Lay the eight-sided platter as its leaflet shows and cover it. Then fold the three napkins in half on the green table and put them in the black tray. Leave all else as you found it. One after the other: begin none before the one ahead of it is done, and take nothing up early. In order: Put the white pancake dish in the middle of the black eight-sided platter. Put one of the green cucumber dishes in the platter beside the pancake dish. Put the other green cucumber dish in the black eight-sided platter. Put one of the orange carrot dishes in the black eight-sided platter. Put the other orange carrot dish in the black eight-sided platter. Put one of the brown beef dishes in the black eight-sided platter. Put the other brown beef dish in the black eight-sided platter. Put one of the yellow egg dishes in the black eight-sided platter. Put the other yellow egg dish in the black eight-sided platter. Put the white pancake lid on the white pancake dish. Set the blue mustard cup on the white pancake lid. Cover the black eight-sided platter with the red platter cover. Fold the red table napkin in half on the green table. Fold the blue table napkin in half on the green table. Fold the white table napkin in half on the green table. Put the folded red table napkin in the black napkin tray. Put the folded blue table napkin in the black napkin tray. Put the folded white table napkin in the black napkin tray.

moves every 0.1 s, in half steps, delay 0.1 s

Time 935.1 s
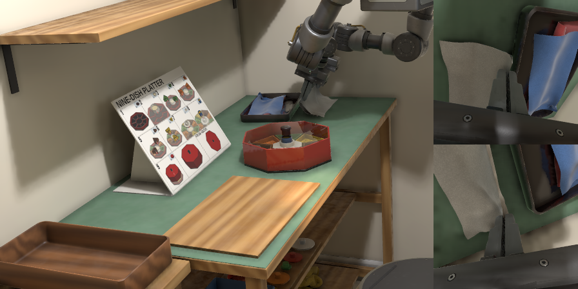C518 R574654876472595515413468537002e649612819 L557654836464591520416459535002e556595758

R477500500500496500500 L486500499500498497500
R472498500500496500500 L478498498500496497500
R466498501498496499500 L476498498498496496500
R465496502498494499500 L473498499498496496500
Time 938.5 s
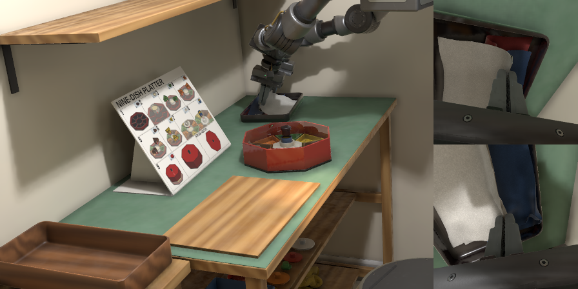C518 R533656881470595509409469527002e612587834 L520656840472595514409469527002e541582763

R489514504 L488514503
R490512502 L490512502
R493510502 L493510502500498500500
R494508501 L496508502
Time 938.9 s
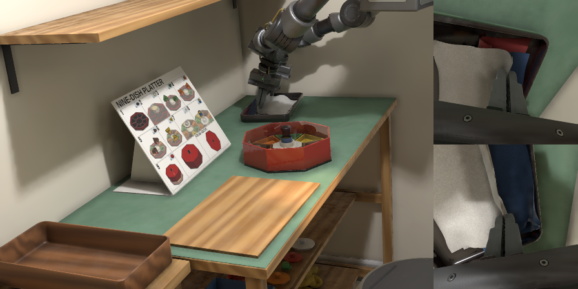C518 R530659881470595509409469527002e609582837 L518659840472595514409469527002e541581765

L497506500
hold
hold
R500500500
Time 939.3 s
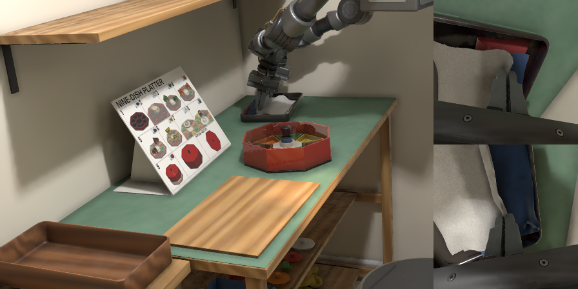C518 R529660882470595509409468527002e608580839 L517660841472595514409469526002e542580765

hold
hold
hold
R500500500500500500510 L500500500500500500506
R500500500500500500506
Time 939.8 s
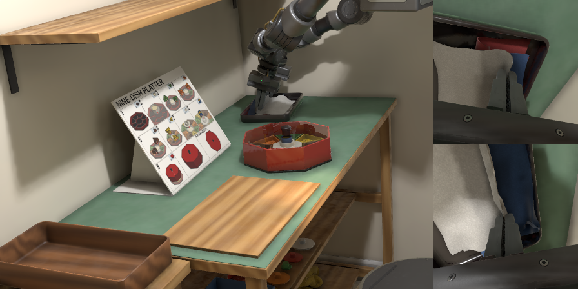C518 R529660882470595509409469527002e607580839 L517660841472595514409469526002e542580765

R500500500500500500511 L499498502499502502510
hold
R499500502502500501509 L499498502500500503506
L500500500
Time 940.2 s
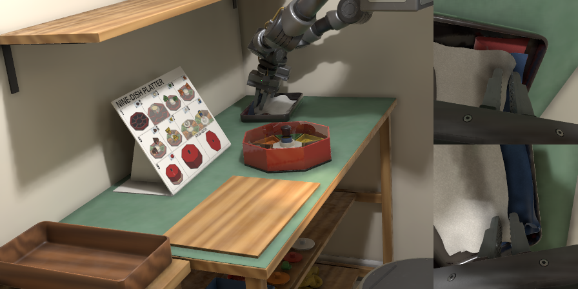C518 R529660882470595509409469527013e607580839 L517660841471595514409469527012e542580766

R500498500500500503503 L500500500502500501503
R497496500 L497498500
R494498501500500503500 L493498502500500503500
R490496502502500504500 L492496504502500504500
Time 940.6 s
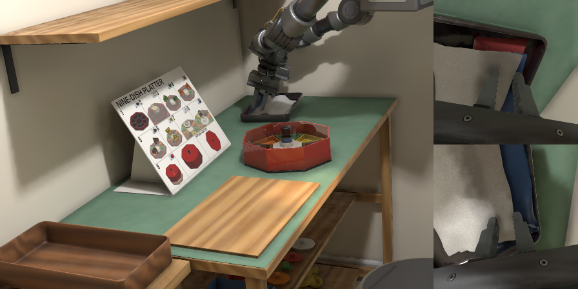C518 R529660882468594510410467527021e608581838 L516660841470594514409467526021e541580765

R489496504502500504500 L491494505501500506500
R488492503502500504500 L488492503501500506500
R489490504501500506500 L489490504502500504500
R492486501501500506500 L492486501502500504500
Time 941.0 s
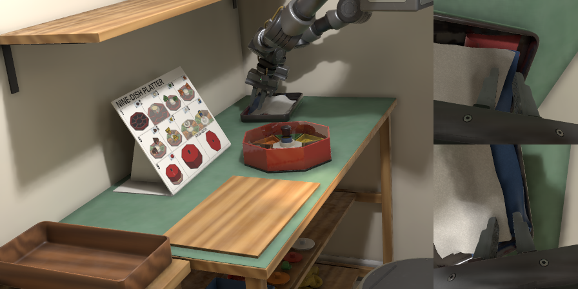C518 R526659882466593511411464527021e607579839 L514659842467593515411464526021e541580766

R496482502502500504503 L496482502502500504503
R498478499 L500478500
R504476498500500500507 L504476498500500500504
R508472496 L508474496
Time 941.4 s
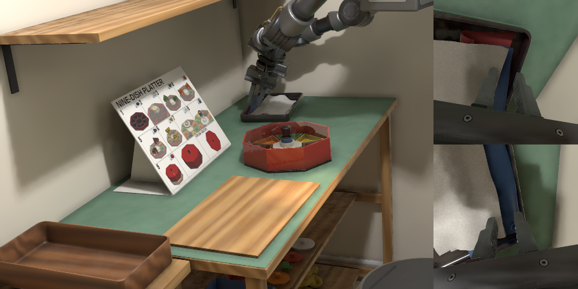C518 R526655883463592512412462527028e608582837 L513655842465592516411462526028e540580764

R515474494498500499506 L514474496498500499506
R518472494500500497500 L518472494500500497500
R521472493498500496504 L521472493498500496504
R519474495498500496500 L518474494498500496500e502500501
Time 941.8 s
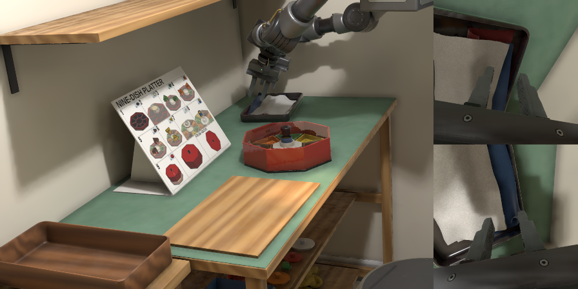C518 R528649882465593511411463527038e611586833 L516649841466593516411463526038e539581763

R517480495498500496500 L518478497498500496500
R510486498 L512484497
R507492498500500497500 L508492499
R504496498 L504496498
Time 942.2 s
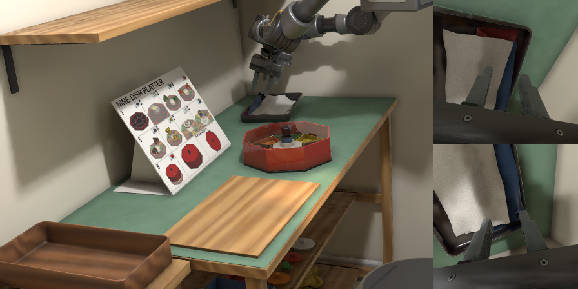C518 R531646881467594510410465527038e613589832 L519645840468594515410465526038e540581763

L501498498500500500503
hold
hold
hold
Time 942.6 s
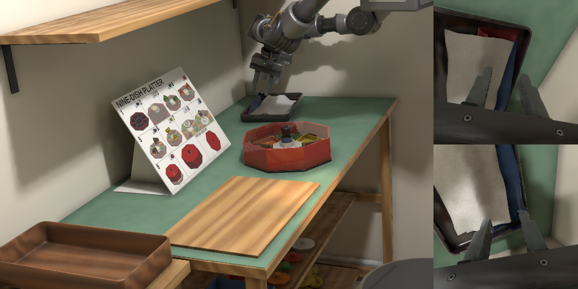C518 R532645881467594510410466527038e613589832 L520645840468594515410465526041e540581763

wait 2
R504496498500500500505 L503498497
R510494498500500500514 L505496491500500500511
R518492494 L510492485
R525490492502502501511 L513488480500502500511
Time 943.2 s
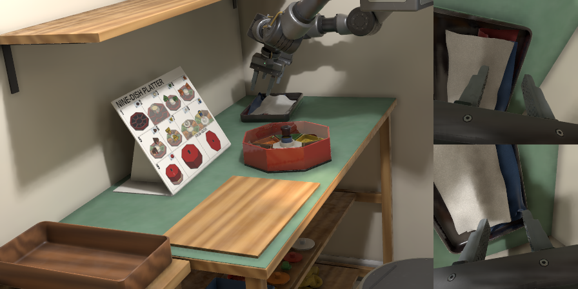C518 R533645881467594510410466527052e614590831 L520645839468594515410465527052e540582762

R531486487 L519486477
R534484489500502503511 L521486471502502501512
R536484488 L521484471502502501500e536542478
R537486486499502502512 L519484469502502501511e550548479
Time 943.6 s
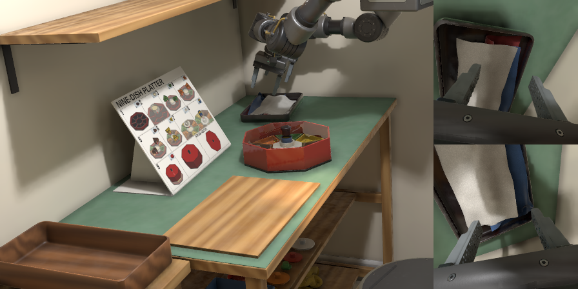C518 R538642878466594511411465528075e620595828 L524642835468594516410465527075e543587759

R535484485 L521484471e562548486
R536484488502502501511 L521484471502502501511e568544488
R537484489502502501500 L522486469e576542489
R536484488500502500509 L521486471500502503509e573538489
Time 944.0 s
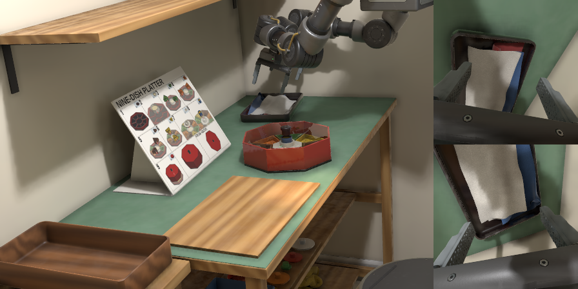C518 R546639876465593512412464529098e627600826 L527639829468593518411464528098e555596755

R532484489500502500500 L520486472e564530487
R526488490 L514488476e549524483
R516494493 L508492486e523518478
L502496494500502500500e500514474
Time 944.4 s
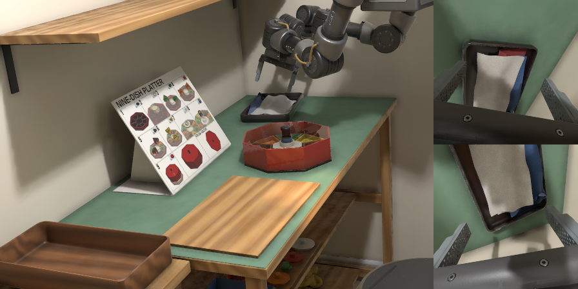C518 R552636873465593512412463530107e633604826 L531636823468593518412463529107e568603753

Le488510470
Le485508470
Le486508473
Le488508477
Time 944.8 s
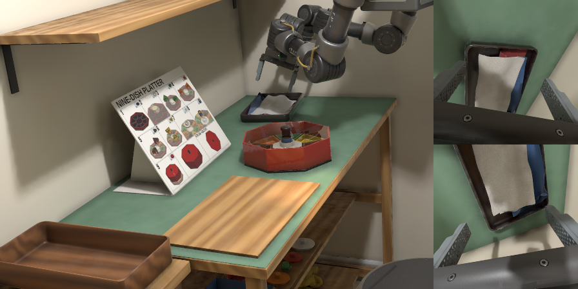C518 R553636873465593512412463530107e634604826 L531635822468593518412464530107e567605747

Le488506477
R500498500499502502503 L501500498500500500503
R503498500 L503498497502500501500e494504485
R507498498 L504496495e497506488
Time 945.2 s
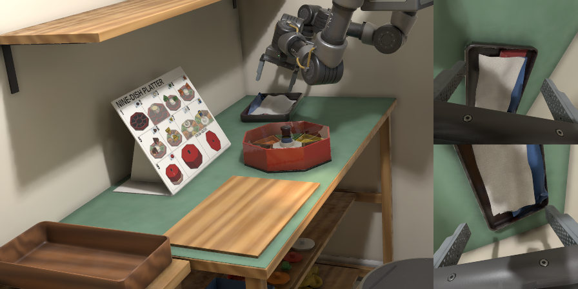C518 R553635873465593512412463530107e634604826 L532636822468593518412464530107e565606743

R507498498
hold
hold
hold
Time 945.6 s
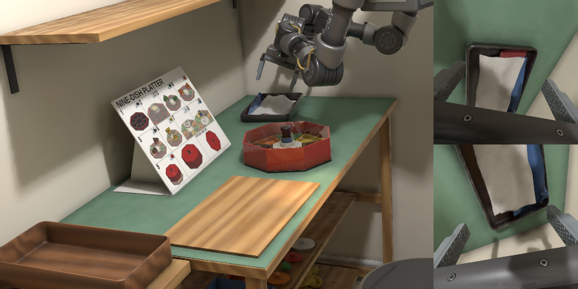C518 R554635873465593512413463531110e634605825 L532635821467593519412463530110e565607741

R500500500
hold
hold
B496500500
B485500500
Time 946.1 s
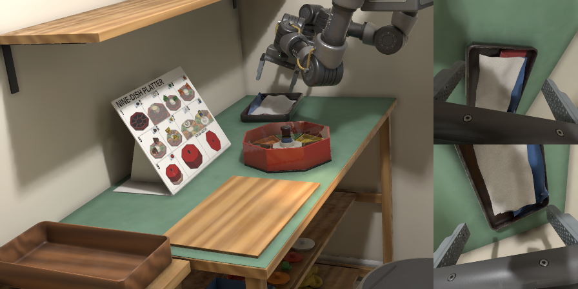C518 R554635873465593512412463531110e634605825 L532635822467593519412463530110e565607741

B469500500
R507494495502500501500 B455500500
B446500500
L508494493 B442500500
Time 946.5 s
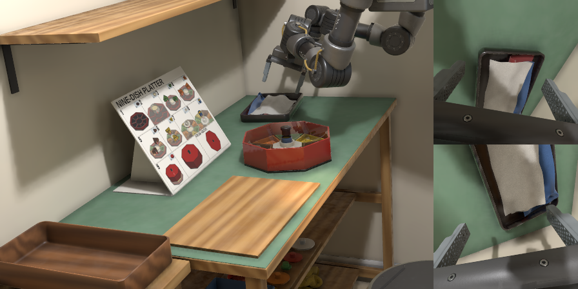C518 R561636867465593512412463531110e643605818 L540636815468593519412463530110e573607734

B445500500
B454500500
B468500500
B485500500
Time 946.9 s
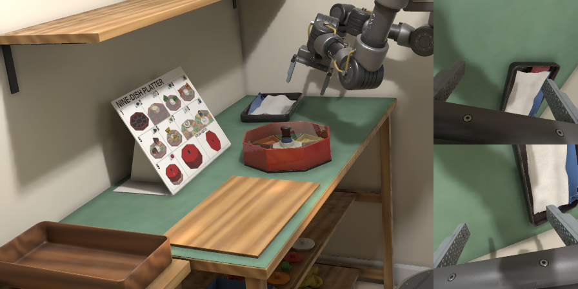C518 R580634851464593513413462531110e660605804 L558635799467592519412462529110e590607719

hold
hold
hold
hold
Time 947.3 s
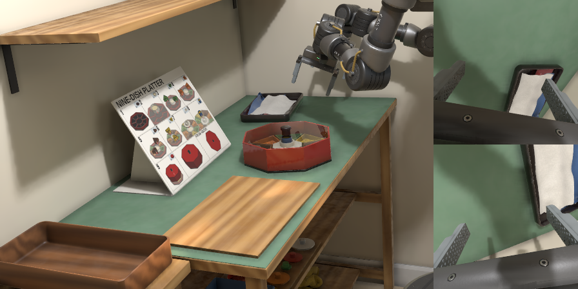C518 R582635848464593513413462531110e663605801 L561635797467592519412463530110e593607717

hold
hold
hold
hold
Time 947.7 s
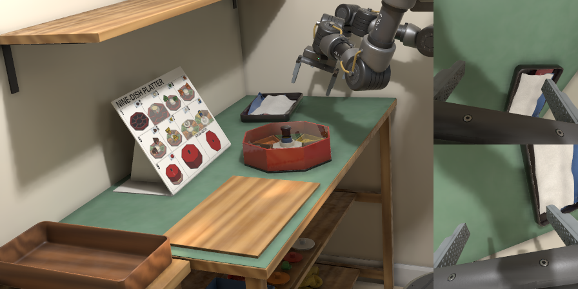C518 R582635849464593512413462531110e663605801 L561635797467593519412463530110e593607717

hold
hold
hold
hold
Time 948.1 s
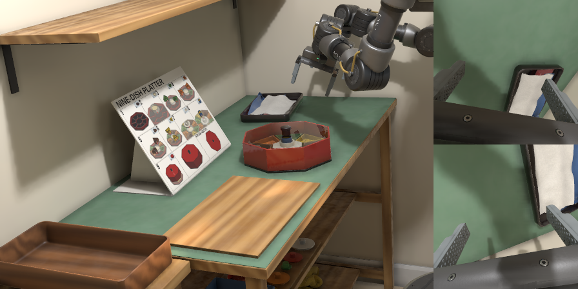C518 R582635849465593512413462531110e663605801 L560635797467593519412463530110e593607717

hold
hold
hold
hold
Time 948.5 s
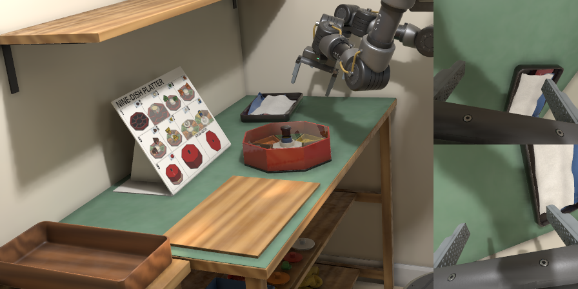C518 R582635849465593512413462531110e663605801 L560635797467593519412463530110e593607717

hold
hold
hold
hold
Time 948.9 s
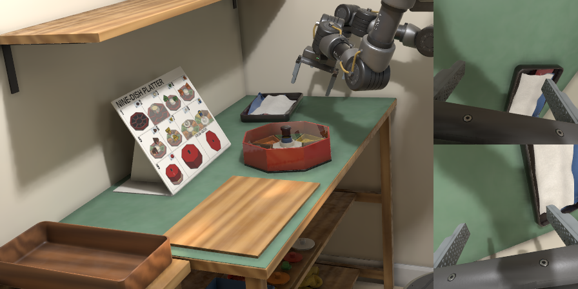C518 R582635849465593512413462531110e663605801 L560635797467593519412463530110e593607717

hold
hold
hold
hold
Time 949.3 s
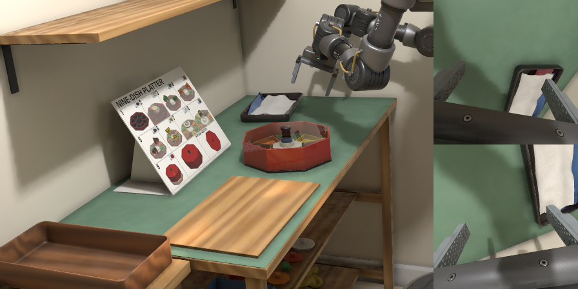C518 R582635849465593512413462531110e663605801 L560635797467593519412463530110e593607717

done
